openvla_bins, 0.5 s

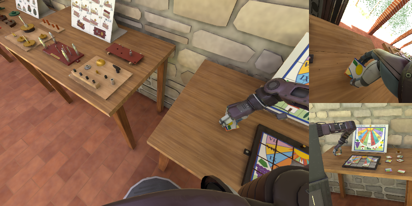R 322 83 592, 0 57 82, -97 18 -13, 52, tips 13 7 105, 20 71 106, 6 71 105, -8 34 49, -18 33 44. Base. Camera 1433, 0 -56 -83

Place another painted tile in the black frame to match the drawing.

128 124 123 128 166 183 116 128 127 128 128 129 128 128 128 128 128 129 127 128 129 128 128 128 128
